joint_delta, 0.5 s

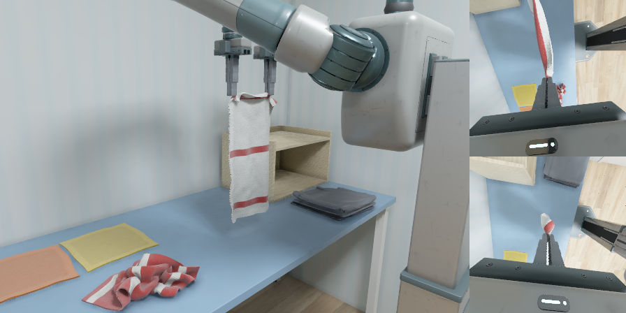R joints 107 28 -83 109 109 -99 -7, 521 -85 536, 0 0 -100, -100 0 0, 5. L joints 121 30 -102 110 -64 85 -14, 521 110 536, 1 0 -100, -100 0 -1, 2. Torso joints 902. Base. Camera -272 883 563, 69 -69 -22, -70 -71 1

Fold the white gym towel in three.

R500500500500501500500499 L500500500500500500499498 B500500500
